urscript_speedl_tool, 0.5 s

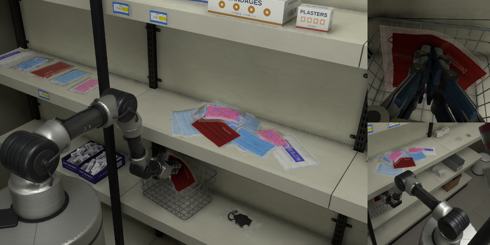R -37 1095 1530, 47 51 72, 75 19 -63, 3. Camera 1270, 0 49 87, 100 0 0

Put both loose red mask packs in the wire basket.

speedl(in_tool([-0.054, -0.006, 0.091, -0.02, -0.16, -0.02]), a=5)
rq_move(255)
